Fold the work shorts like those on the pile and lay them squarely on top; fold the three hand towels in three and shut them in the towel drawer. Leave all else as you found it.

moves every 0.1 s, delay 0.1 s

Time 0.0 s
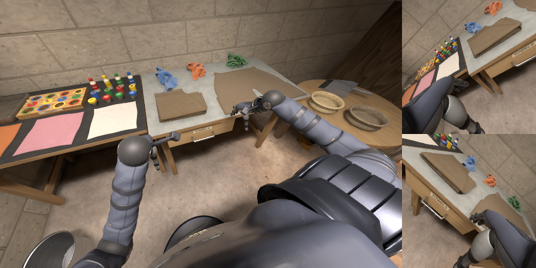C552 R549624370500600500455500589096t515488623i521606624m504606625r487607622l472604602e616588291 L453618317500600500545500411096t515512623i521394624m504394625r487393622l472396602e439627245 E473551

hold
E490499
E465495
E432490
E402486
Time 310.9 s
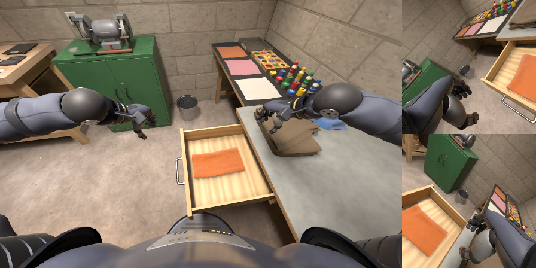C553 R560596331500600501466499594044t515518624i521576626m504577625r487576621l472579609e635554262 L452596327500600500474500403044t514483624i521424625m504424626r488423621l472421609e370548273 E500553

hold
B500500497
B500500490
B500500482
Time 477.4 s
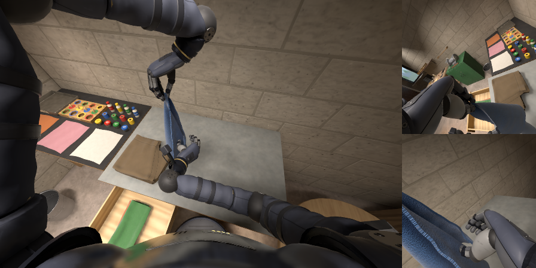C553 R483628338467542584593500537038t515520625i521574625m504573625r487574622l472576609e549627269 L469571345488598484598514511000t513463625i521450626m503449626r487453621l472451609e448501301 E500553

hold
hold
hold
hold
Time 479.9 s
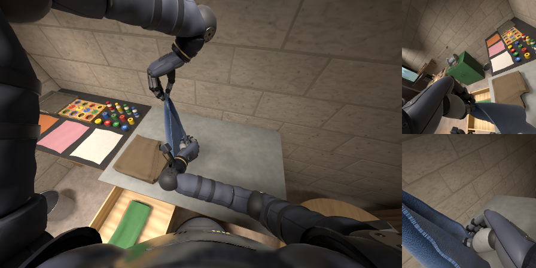C553 R482628339467542584593500537002t515538625i521555626m504555626r487555622l472556609e549627270 L469571345488598484598514511000t513463625i521450626m503449626r487453621l472451609e448501301 E500553

Rt500508499i500492498m500493499r500495500l500495500
Rt500506498i499495499m501497499r500494500l500495500
Rt501520493i498489496m501494497
Rt502533485i497481492m501491495
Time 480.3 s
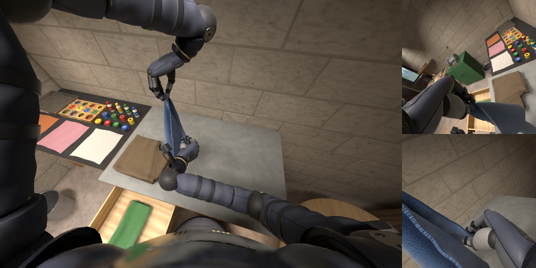C553 R482628339467542584593500537000t516537626i521552626m504551626r487548622l472550609e549627270 L469571345488598484598514511000t513463625i521450626m503449626r487453621l472451609e448501301 E500553

Rt504541480i498479490m501489494
hold
hold
Ri497478490
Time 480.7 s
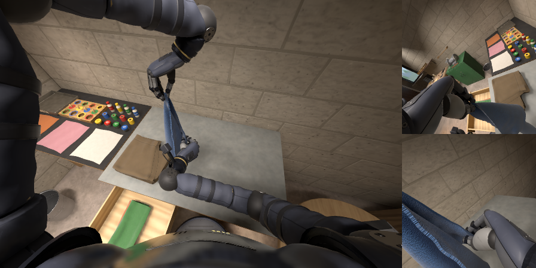C553 R482628339467542584593500537000t516541625i522552626m505550625r487547622l472548609e549627270 L469571345488598484598514511000t513463625i521450626m503449626r487453621l472451609e448501301 E500553

hold
hold
hold
hold
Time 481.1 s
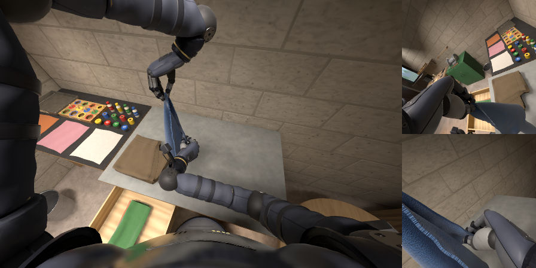C553 R482628339467542584593500537000t516541625i522552626m505550625r487547622l472548609e549627270 L469571345488598484598514511000t513463625i521450626m503449626r487453621l472451609e448501301 E500553

hold
hold
hold
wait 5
R503499500500498500500 L501500500500503500500
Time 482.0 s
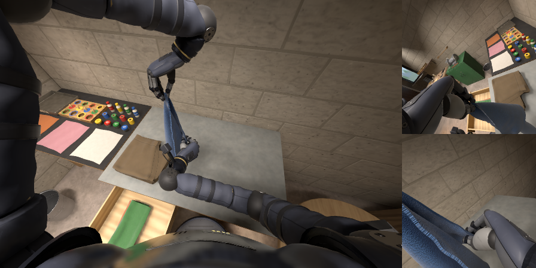C553 R482628339467542584593500537000t516541625i522552626m505550625r487547622l472548609e549627270 L469571345488598484598514511000t513463625i521450626m503449626r487453621l472451609e448501301 E500553

R505497500499495499500 L501500500500506500500
R509496501498492499500 L502501499500509500500
R512495502497491499500 L503501499500512500500
R514495502497490498500 L503501499500514501500
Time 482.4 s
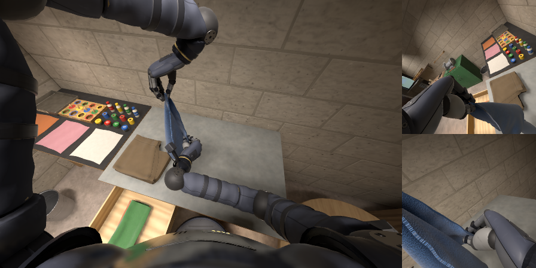C553 R486627339459545579589500546000t516541625i522552626m505550625r487547622l472548609e557627271 L470571345486598486599514499000t513463625i521450626m503449626r487453621l472451609e447500300 E500553

R515494503497488498500 L502502499500514501500
R515493503497488498500e534493507 L502503499500515500500
R515493503497488498500 L503503499500515500500
R516493503497488498500 L503503499500515500500e492498498
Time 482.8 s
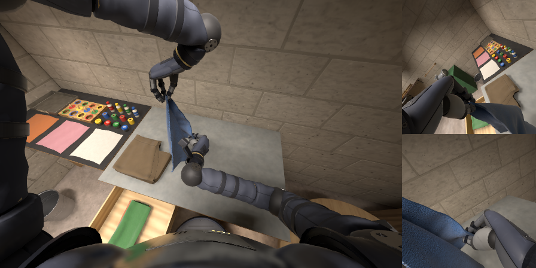C553 R490625340449549571581499559000t516541625i522552626m505550625r487547622l472548609e567626272 L470572345483598489597515480000t513463625i521450626m503449626r487453621l472451609e446499299 E500553

R517493503497488498500 L503503499501515501500e488502502
R517491504497489497500 L503503500501515501500
R517491504497489495500 L502504500501515501500
R517492504496489495500 L502505500501515501500
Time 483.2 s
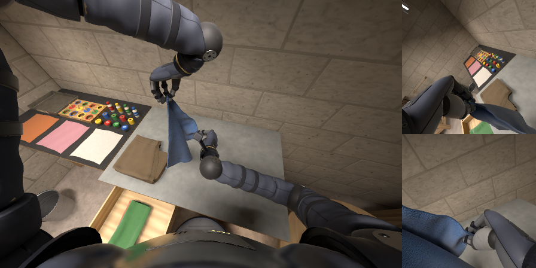C553 R497622341440555559570499572000t516541625i522552626m505550625r487547622l472548609e581621274 L471574345480598494590516459000t514463625i521449626m503449626r487453621l472451609e442499299 E500553

R518491504496489495500 L503505499501515501500e489502500
R519490504497490495500 L504505500500515501500e486506504
R520490505497490495500 L503505500500515501500e487505503
R519490505496489495500 L503506501501515500500
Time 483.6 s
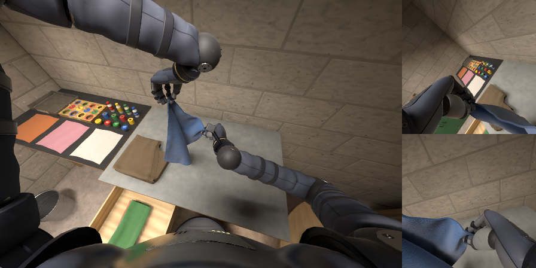C553 R505618342436562546558498582000t516541625i522552626m505550625r487547622l472548609e593614277 L473576346477597499578518440000t514463625i521449626m503450626r487453621l472451609e438499299 E500553

R519490505496489494500 L503506500501515501500e488505502
R519488505497489494500 L504506500501515501500e485509505
R518488505497490495500 L503506500501515501500
R517487504498490494500e523471504 L503506501501515501500
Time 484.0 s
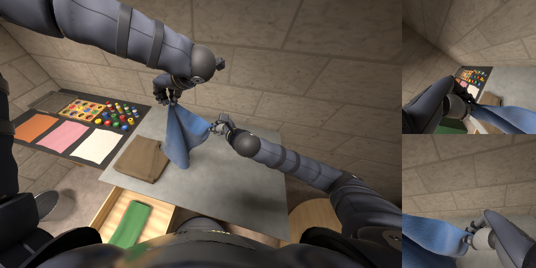C553 R514613344436570531542499591000t516541625i522552626m505550625r487547622l472548609e607601279 L474579346477597507560520423000t515463625i521449626m503450626r487453621l472451609e431502301 E500553

R516486504499491491500 L504506501501515500500
R516485504500491489500 L505506500502515500500
R516484504500491488500 L505506500502515500500
R515483504501492488500 L504506501502515501500
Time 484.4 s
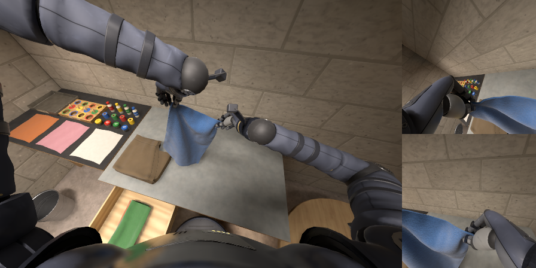C553 R520608345442578523531495595000t516542625i522552626m505550625r487547622l472548609e613592281 L476581347478597513544522413000t515463625i521449626m503450625r487453621l472451609e429503300 E500553

R514483504501492488500 L505506501502515501500
R513483504501492488500 L505506501501515501500
R513483504501492488500 L504506501501515500500
R512484503502492488500 L503506501502515500500e489502498
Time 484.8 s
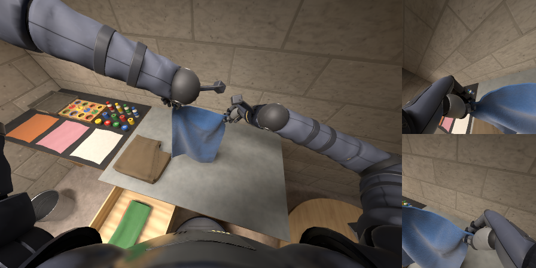C553 R528601347456588517516489598000t516542625i522552626m505550625r487547622l472548609e617581283 L478584348481596521520525405000t515463625i521449626m503450625r487453621l472451609e423504300 E500553

R510485502504493488500 L503505501502514500500e490501498
R510487502505494487500 L503504501501512500500e490503498
R509487502506495487500 L502505501501511500500e489505499
R508487502507495488500 L502505502501511499500e488505499
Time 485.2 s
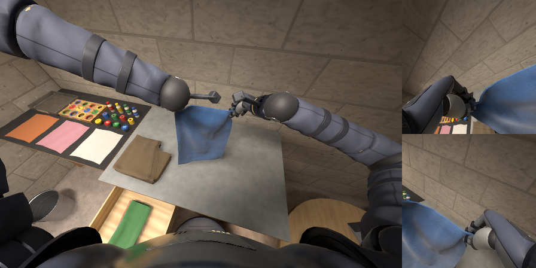C553 R532596348469593519505481598000t516542625i522553626m505550625r487547622l472548609e619576284 L480586348484595525504526404000t515463625i521449626m503450625r487453621l472451609e420505300 E500553

R507487502507495488500 L502504502501511499500
R506489501506495488500 L501504502501511500500
R505490500506496489500 L501503501501510500500
R504492500505496491500 L501502501501508500500
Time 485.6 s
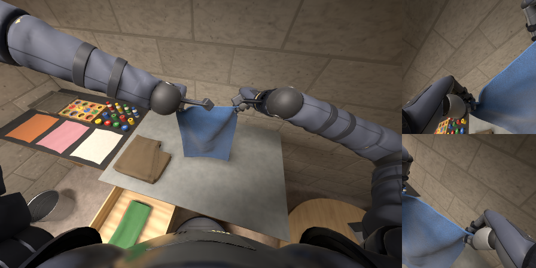C553 R536591349484595527494472596000t516542625i522553626m505550625r487547622l472548609e619573286 L481588349489595529489528405000t516462625i521449626m503450625r487453621l472451609e415507299 E500553

R503495500504497494500 L501501501501506500500
R501497500502499497500
R500499500 L500500500
hold
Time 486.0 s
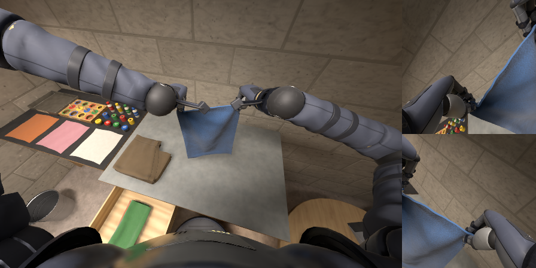C553 R537589349491595531489468594000t517542625i522553626m505550625r487547622l472548609e619571286 L481589350491595531482529406000t516462625i521449626m503450625r487453621l472451609e412508299 E500553

R500500500
hold
hold
hold
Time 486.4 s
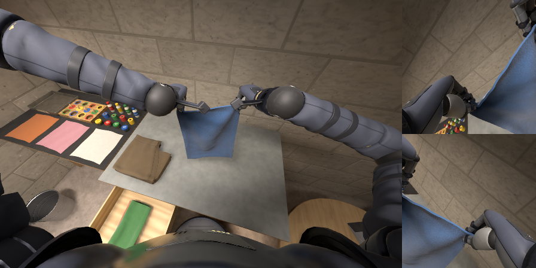C553 R537589349491595531489468594000t517542625i522553626m505550625r487547622l472548609e619571286 L481589350491595531482529406000t516462625i521449626m503450625r487453621l472451609e412508299 E500553

hold
hold
hold
hold
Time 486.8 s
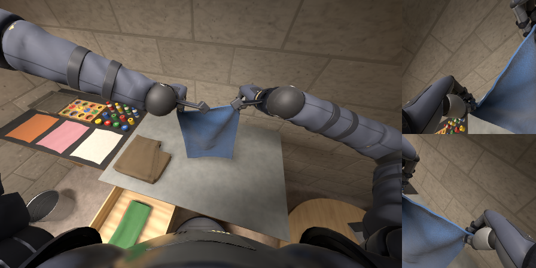C553 R537589349491595531489468594000t517542625i522553626m505550625r487547622l472548609e619571286 L481589350491595531482529406000t516462625i521449626m503450625r487453621l472451609e412508299 E500553

hold
hold
hold
hold
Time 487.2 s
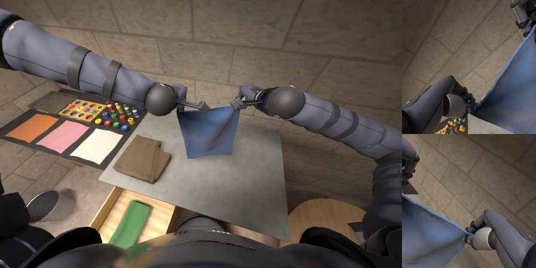C553 R537589349491595531489468594000t517542625i522553626m505550625r487547622l472548609e619571286 L481589350491595531482529406000t516462625i521449626m503450625r487453621l472451609e412508299 E500553

hold
hold
hold
hold
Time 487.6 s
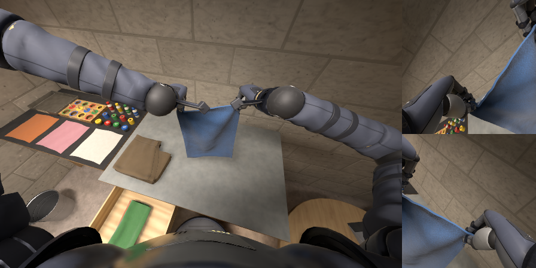C553 R537589349491595531489468594000t517542625i522553626m505550625r487547622l472548609e619571286 L481589350491595531482529406000t516462625i521449626m503450625r487453621l472451609e412508299 E500553

hold
hold
hold
hold
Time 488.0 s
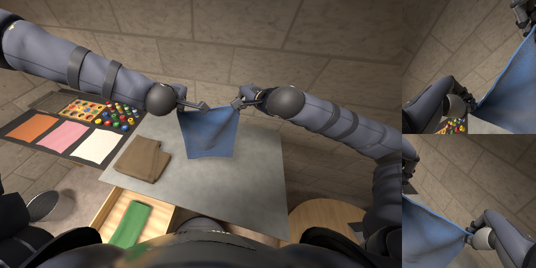C553 R537589349491595531489468594000t517542625i522553626m505550625r487547622l472548609e619571286 L481589350491595531482529406000t516462625i521449626m503450625r487453621l472451609e412508299 E500553

hold
hold
hold
hold
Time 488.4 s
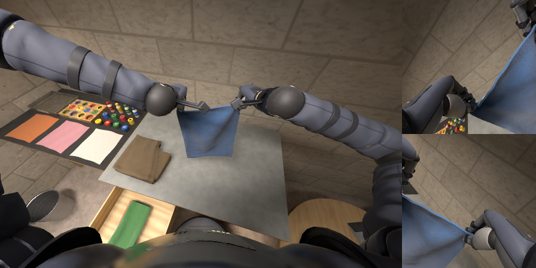C553 R537589349491595531489468594000t517542625i522553626m505550625r487547622l472548609e619571286 L481589350491595531482529406000t516462625i521449626m503450625r487453621l472451609e412508299 E500553

hold
hold
hold
hold
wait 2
